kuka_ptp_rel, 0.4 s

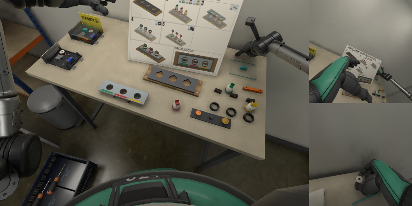R joints 50 54 -57 60 34 -39 94, 633 -515 15, 41 20 -89, 46 -89 2, 8, tips 16 30 124, 16 63 125, 6 44 71, -10 41 63, -21 39 57. L joints 37 13 -5 106 68 -80 47, 517 42 337, -20 -91 -36, -98 19 7, 96, tips 15 12 123, 21 -106 124, 4 -106 125, -13 -107 122, -28 -104 102. Torso joints 285. Base. Camera 106 -10 523, 50 -8 -86, -14 -99 1

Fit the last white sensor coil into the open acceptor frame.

R: PTP_REL {A1 -0.12, A2 3.60, A3 1.14, A4 5.85, A5 1.13, A6 -3.33, A7 0.15}
R: GRIP(5.7)
R: SET_thumb({thumb_x 1.1, thumb_y 0.6, thumb_z 0.2})
R: SET_index({index_x 0.1, index_y -1.9, index_z 0.2})
L: PTP_REL {A1 -0.03, A2 0.01, A3 0.03, A4 0.05, A5 0.02, A6 -0.01, A7 0.01}
